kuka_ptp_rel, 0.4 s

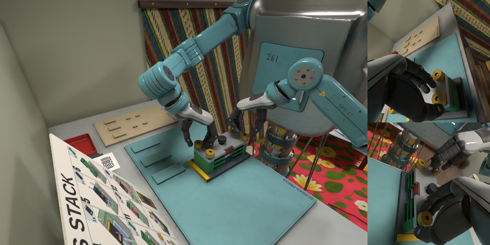R joints 70 6 -64 58 92 -101 -99, 455 -26 99, 0 0 -100, -85 52 0, 29, tips 15 25 124, 24 69 125, 6 69 126. L joints 30 26 -50 137 38 -88 8, 312 29 117, 1 0 -100, -44 90 0, 31, tips 16 -24 125, 24 -70 126, 7 -70 125. Torso joints 322. Base. Camera 752 322 443, -49 -70 -52, -82 57 0

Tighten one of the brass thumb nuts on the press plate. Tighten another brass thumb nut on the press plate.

R: GRIP(29.5)
L: PTP_REL {A1 -1.62, A2 0.84, A3 -0.70, A4 -1.29, A5 -1.35, A6 2.63, A7 -1.25}
